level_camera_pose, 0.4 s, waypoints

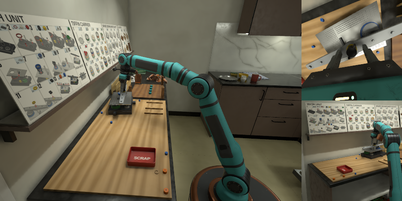R -203 408 1102, -14 99 1, 12 0 99, 64. Camera 579, 1 42 91, 100 -2 0
R449602525486599501512500599064

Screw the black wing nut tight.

R449602525488599491445500584064
